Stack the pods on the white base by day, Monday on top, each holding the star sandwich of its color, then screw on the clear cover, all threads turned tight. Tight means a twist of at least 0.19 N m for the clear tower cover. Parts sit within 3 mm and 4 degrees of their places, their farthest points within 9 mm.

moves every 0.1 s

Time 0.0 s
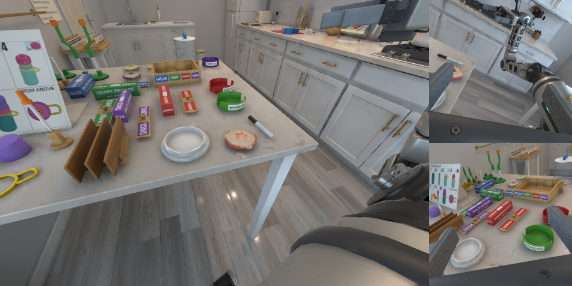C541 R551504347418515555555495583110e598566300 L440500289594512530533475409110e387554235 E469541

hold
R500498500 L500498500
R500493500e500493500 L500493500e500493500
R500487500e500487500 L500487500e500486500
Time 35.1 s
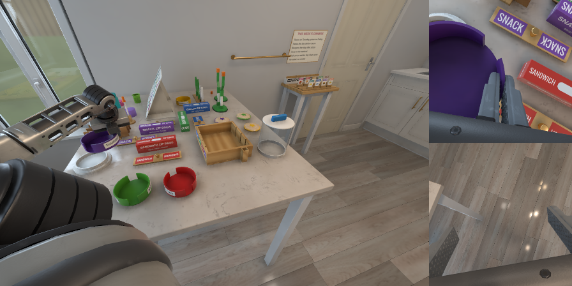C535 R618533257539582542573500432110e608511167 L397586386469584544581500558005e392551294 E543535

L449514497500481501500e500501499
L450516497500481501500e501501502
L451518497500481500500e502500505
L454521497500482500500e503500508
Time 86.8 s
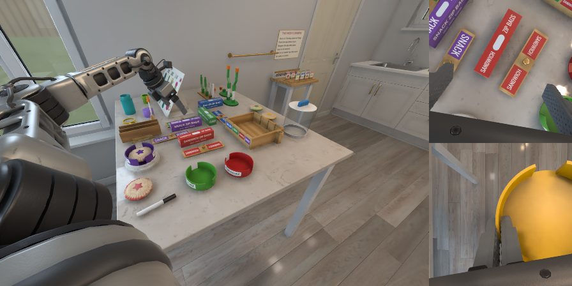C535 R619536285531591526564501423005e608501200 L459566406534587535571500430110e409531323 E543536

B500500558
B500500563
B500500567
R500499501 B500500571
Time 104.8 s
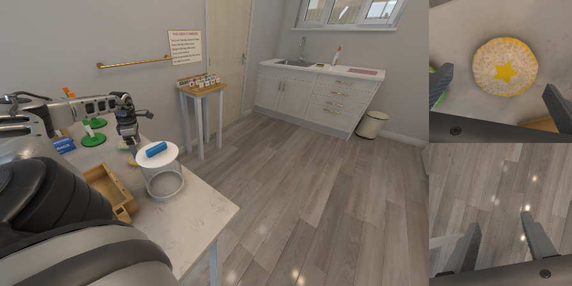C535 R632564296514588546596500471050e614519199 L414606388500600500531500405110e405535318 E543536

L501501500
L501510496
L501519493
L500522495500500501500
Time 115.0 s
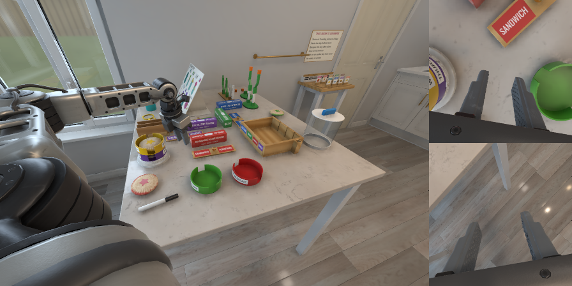C535 R632564296514588546596500471050e614519199 L470590380513597519579501439030e408533322 E543535

L542502488505484496500
L542502488505484496500
Re500500501 L542503488506483497500e523493517
L541503489506483497500
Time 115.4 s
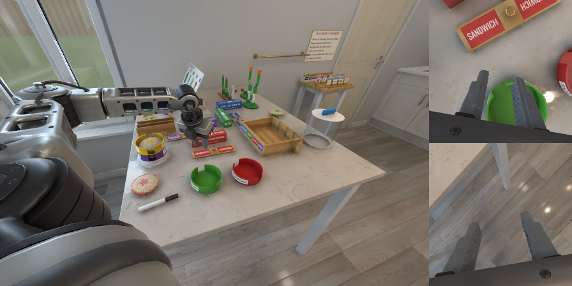C535 R632564296514588546596500471050e614519199 L488591374512595530592500460030e416532328 E543535

L541502489507483497500
L540505487506483498500
L540505488506483498500
L540508488506483499500
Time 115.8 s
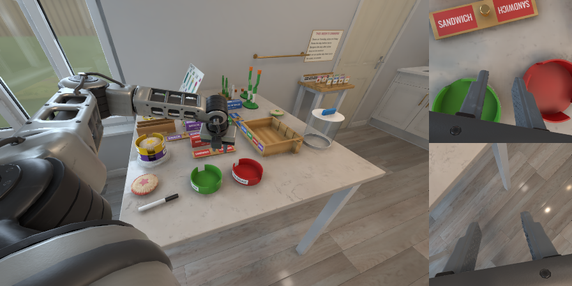C535 R632564296514588546596500471050e614519199 L506593369507591541599500484030e432530337 E543536

L537512489506484499500
L527516492506486499500
L515516495504489500500e529504506
L506511498502494500500e515501502
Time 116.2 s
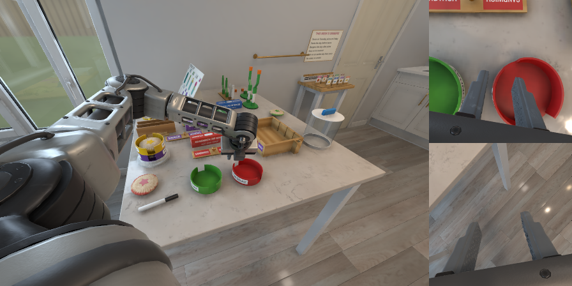C535 R632564296514588546596500471050e614519199 L518599366498587549600500504030e449532342 E543536

hold
hold
hold
hold
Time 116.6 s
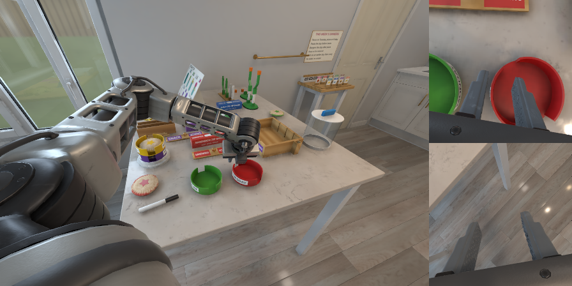C535 R632565296514588546596500471050e614520199 L518601366497587549600500506030e451533342 E543536

hold
L498511498
L497523495500501500500
L498527496
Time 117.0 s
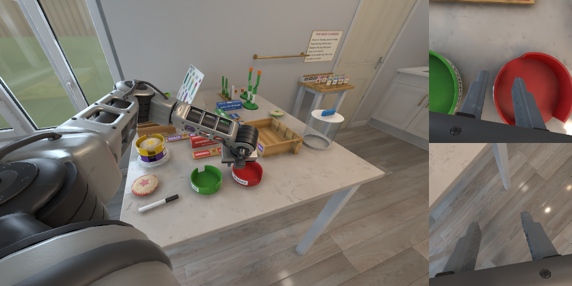C535 R632565296514588546596500471050e614520199 L517607364497587549600500505030e451535342 E543536

L500523499
L500521500
L500519499
L500511500
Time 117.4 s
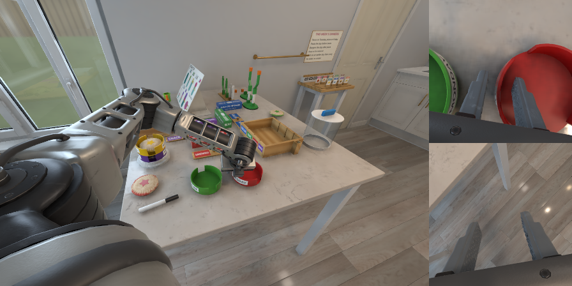C535 R632565296514588546596500471050e614520199 L517616364497587549600500505030e453539342 E543535

L500503500
hold
L499500500500500500470
hold
L500500500
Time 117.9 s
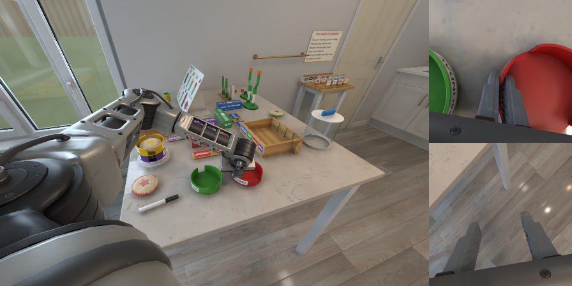C535 R632565296514588546596500471050e614520199 L517616364498587549600500505005e453539342 E543536

hold
hold
hold
L500487500500501500500
L499472500500502500500
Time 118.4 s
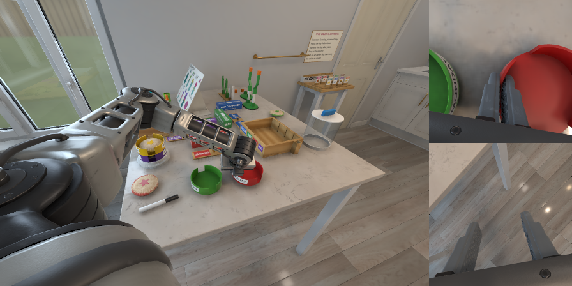C535 R632565296514588546596500471050e614520199 L517612364498587549600500504005e452538342 E543536

L493459502500504500500e482480499
L485455505500505500500
L475459509500506500500
L465467512500506500500
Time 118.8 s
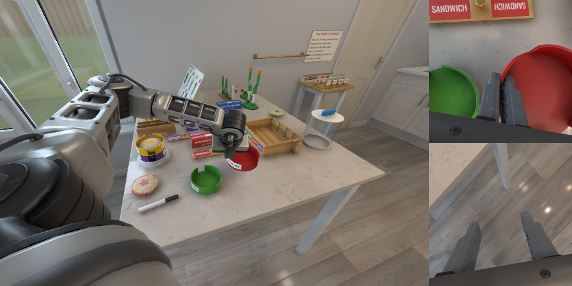C535 R632565296514588546596500471050e614520199 L511596366501587549600500497005e440531340 E543536

L458477514500506500500
L455485515500506500500
L453491516500505500500
L452494516500505500500
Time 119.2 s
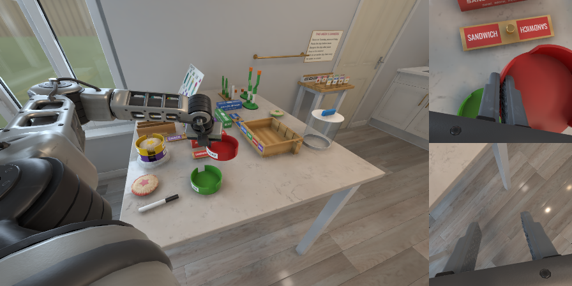C535 R632565296514588546596500471050e614520199 L490588373506587549599500488005e419531330 E543536

L451496516500506500500
L451496516501506500500
L452495516501506500500
L452496516500506500500
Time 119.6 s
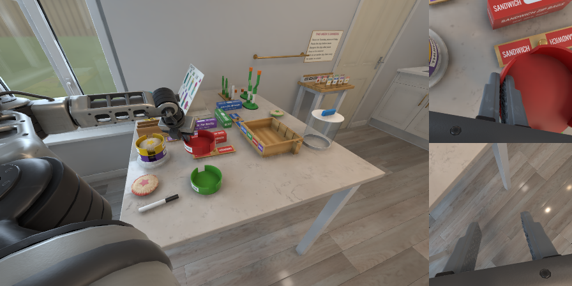C535 R632565296514588546596500471050e614520199 L471587379510587549598500480005e403535317 E543536

L452496516500506500500e479510471
L451496516500506500500
L452495515500506500500
L452496515500506501500
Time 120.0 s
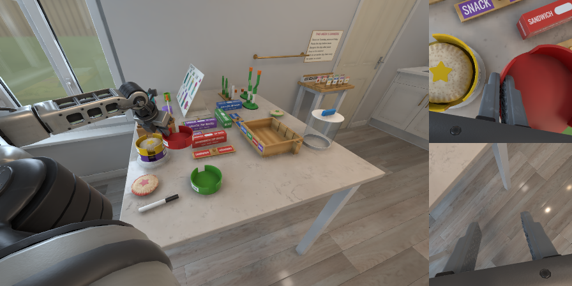C535 R632564296514588546596500471050e614520199 L448584387515587547595499470005e395538305 E543536

L452497516500506501500e493506486
L454498515500506500500
L462501512501505500500
L472504509501504500500
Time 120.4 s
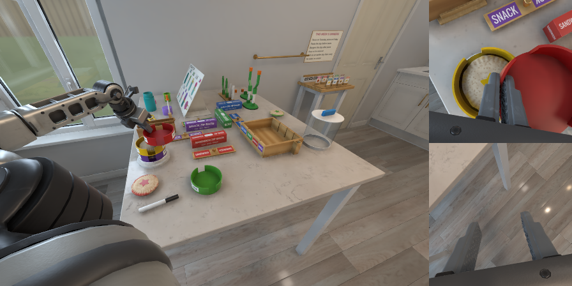C535 R632565296514588546596500471050e615520199 L430585393519587546593499463005e393540300 E543536

L485503505
hold
hold
hold
hold
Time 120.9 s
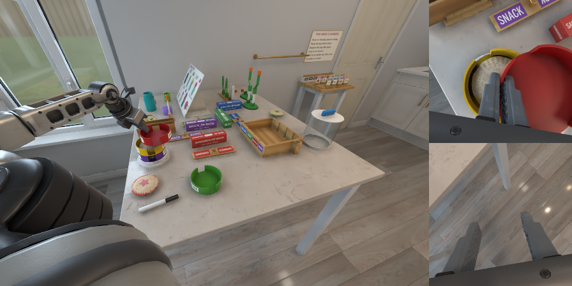C535 R632565296514588546596500471050e614520199 L427585393519587546592500462005e393540300 E543535

L491502504
L482504509
L477507511
L477509511500499500500e503503506
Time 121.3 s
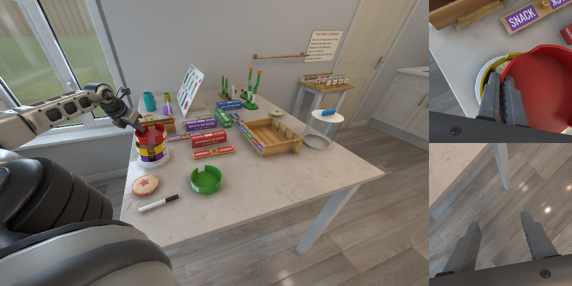C535 R632565296514588546596500471050e614520199 L420587397519587546592500462005e393540301 E543536

L483511507
L492511503
L498511501
L500510500
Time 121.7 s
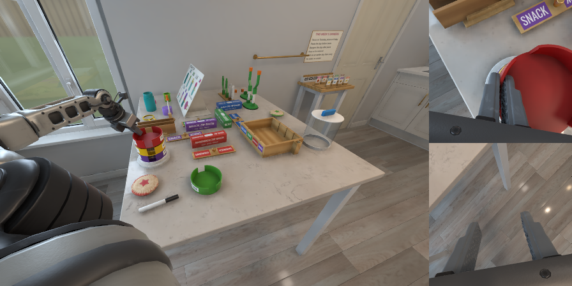C535 R632565296514588546596500471050e614520199 L417592398519587546593500462005e394541302 E543535

L500506500
hold
hold
L500501499499500500520
hold
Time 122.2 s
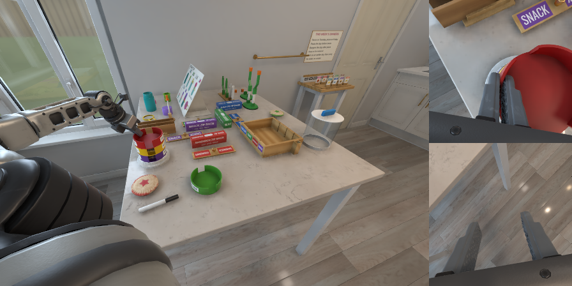C535 R632565296514588546596500471050e614520199 L416593399519587546593500462005e394541302 E543535

L500501500500500500500
hold
L500492500
L500479500
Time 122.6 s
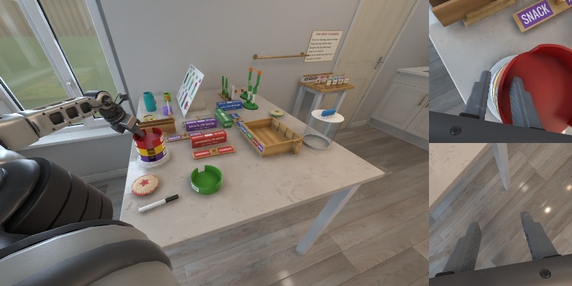C535 R632565296514588546596500471050e614520199 L416592398519587546593500462025e394540302 E543536

L509470498498503501500
L525469494495506502500
L540476491493509503540
L548487489493510504540e511496519
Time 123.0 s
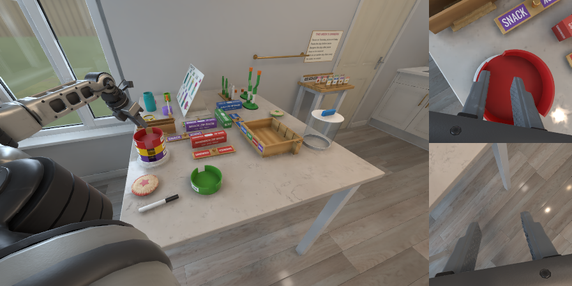C535 R632565296514588546596500471050e614520199 L426580396520590539589499455042e396538306 E543535

L551495487493509504540
L551499485493509504540
L544500477493510505528
L534500465493510505500
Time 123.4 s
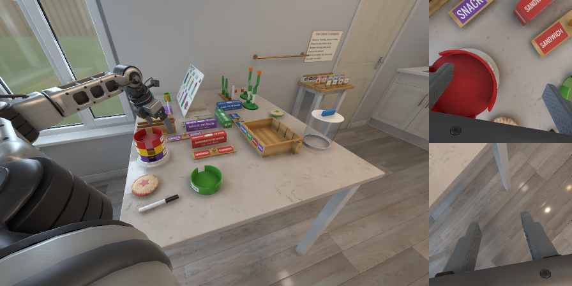C535 R632565296514588546596500471050e614520199 L447579389518595527582500443110e400536313 E543535

L515500455493509505500
L494500451494509504500e485508477
L478503451494510505500e482511470
L471508454493510505500e483511468
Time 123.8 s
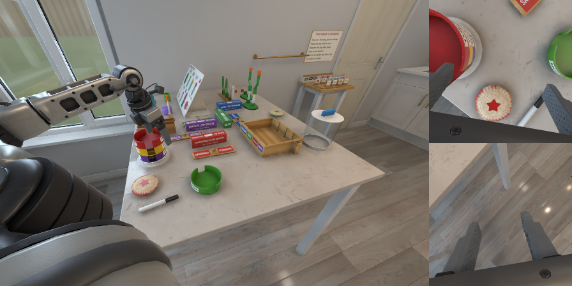C535 R632565296514588546596500471050e614520199 L447579369514598516573501432110e395538305 E543535

L471517458493510505500
L474528463494509506500
L479539471494509506500
L485547481494510506500e497500491
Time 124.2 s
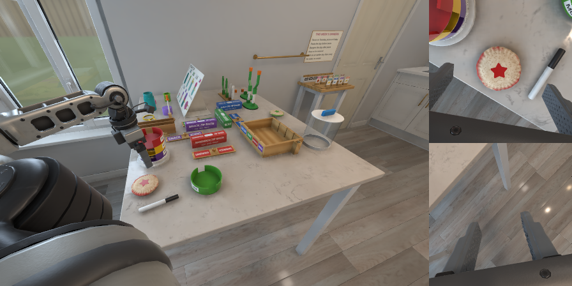C535 R632565296514588546596500471050e614520199 L437588355508599507564500424110e390540293 E543536

L491545489495509506500
L495537494497507505500
L498524497498504503500
L499511499
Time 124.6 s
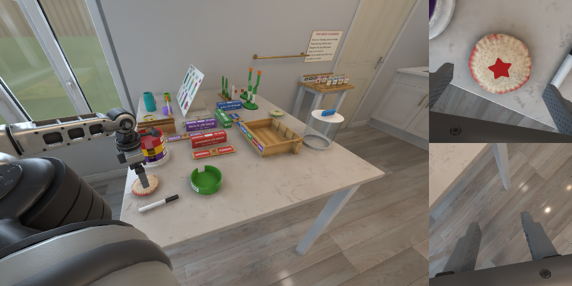C535 R632565296514588546596500471050e614520199 L434606350500600500555500416110e390539294 E543536

hold
hold
hold
hold
L501510500
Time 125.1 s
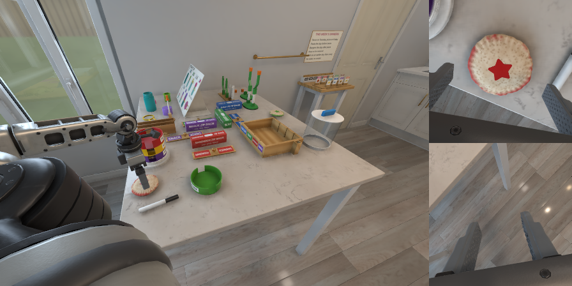C535 R632565296514588546596500471050e614520199 L434607350500600500554500416110e390539294 E543536

L501520500501500500500e501504502
L500522500
L500520500
L500518500
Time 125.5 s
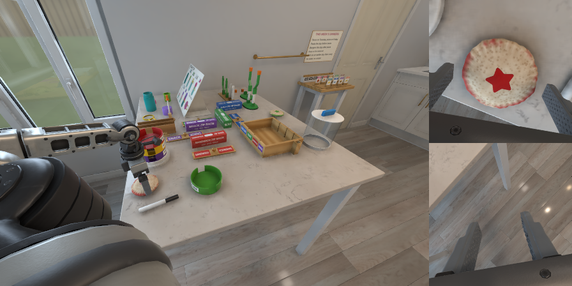C535 R632565296514588546596500471050e614520199 L434616350500600500555500416110e391539296 E543536

L500516500
L499509500
L500503500
L500500500
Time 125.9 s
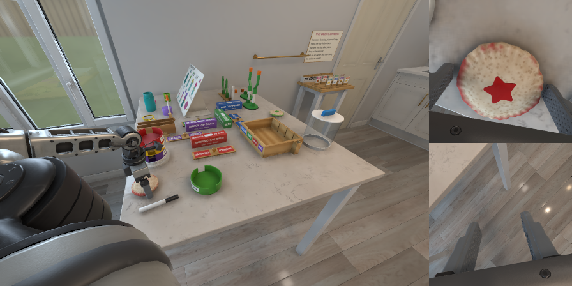C535 R632565296514588546596500471050e614520199 L434620350500600500555500416110e391539297 E543536

L500500500500500500475
hold
hold
hold
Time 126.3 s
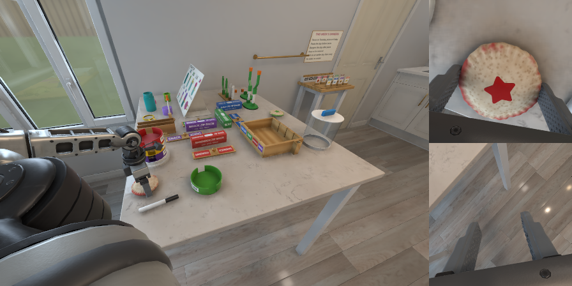C535 R632565296514588546596500471050e614520199 L434620350500600500555500416091e391539297 E543536

hold
hold
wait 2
L500500500500500500496
L500498500500500500508
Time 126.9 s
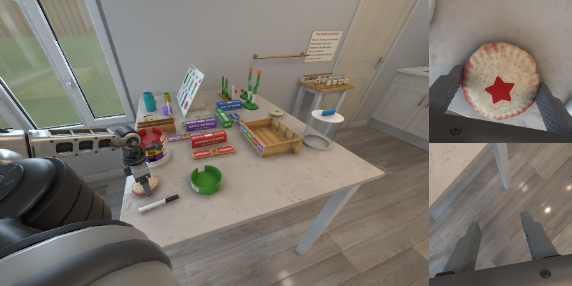C535 R632565296514588546596500471050e614520199 L434620350500600500555500416087e391539297 E543536

L500486500500501500500
L500472500500502500500
L500459500500503500500e496503489
L500452501499504500508e497502492
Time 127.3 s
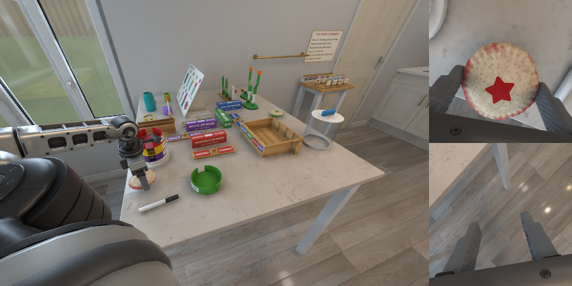C535 R632565296514588546596500471050e614520199 L434609350500600501552501415086e390539294 E543535

L500448503499505500500e499502497
L500449507499505501500
L498455518500505501500
L497463531500505500500
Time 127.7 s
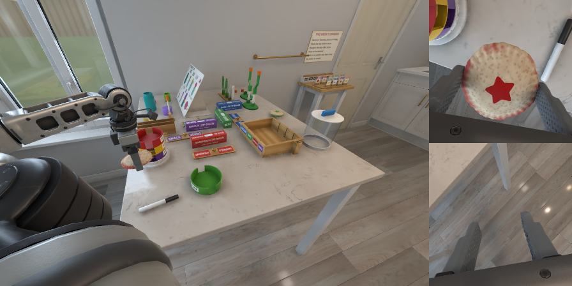C535 R632565296514588546596500471050e614520199 L433588354499600500546500411086e391539296 E543535

L496471541500505500500
L495478547500505500500
L494484549500505500500
L494489550500505500500
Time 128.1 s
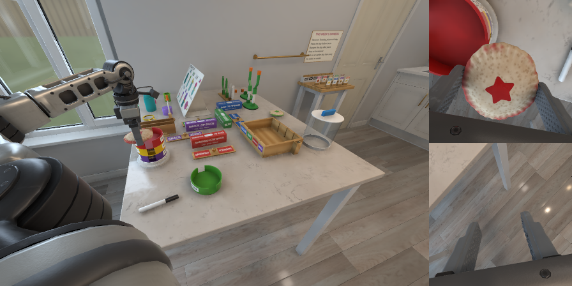C535 R632565296514588546596500471050e614520199 L431579370500600499540499408085e398535310 E543536

L495500549501505501508
L495513544501505501500
L496522530501504501500
L497525515501503500500
